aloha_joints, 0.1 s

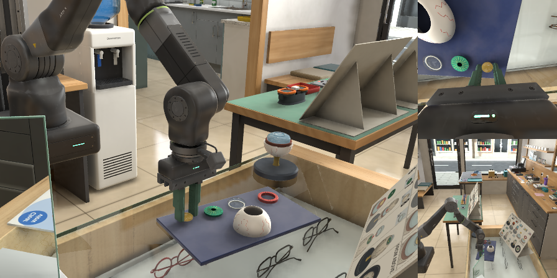R joints -14 57 77 0 46 14, 620 68 827, 0 0 -100, 0 -100 0, 25. Torso joints 479. Camera 1195 -416 1264, -69 64 -35, 67 74 4
[-0.237, 0.991, 1.341, 0.000, 0.806, 0.236, 0.23, 0.479]

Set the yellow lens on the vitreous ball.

[-0.272, 0.958, 1.343, -0.001, 0.838, 0.272, 0.20, 0.479]
